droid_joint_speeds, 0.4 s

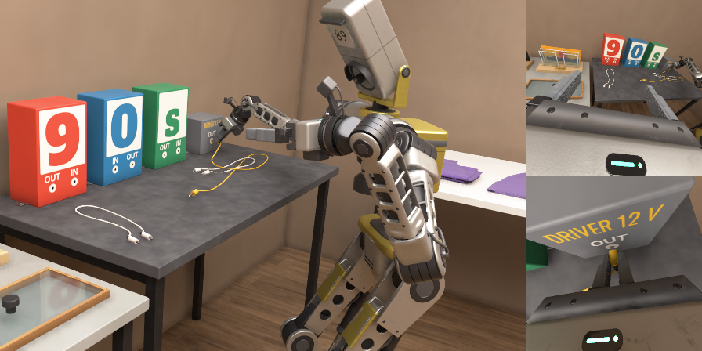R joints 2 62 44 57 -132 68 -13, 330 -804 54, 48 -40 -78, -64 -77 0, 14. L joints 25 57 33 101 -63 87 -30, 401 367 353, 58 -80 -16, -81 -59 -2, 110. Torso joints 364. Base. Camera 660 1401 580, -22 -93 -28, -98 20 9

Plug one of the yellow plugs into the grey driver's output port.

[0.21, 0.08, -0.22, -0.21, 0.05, -0.08, -0.05, 1.00, 0.00, 0.00, -0.01, 0.00, 0.00, 0.00, 0.00, 0.00, 0.000, 0.000, 0.000, 0.000]
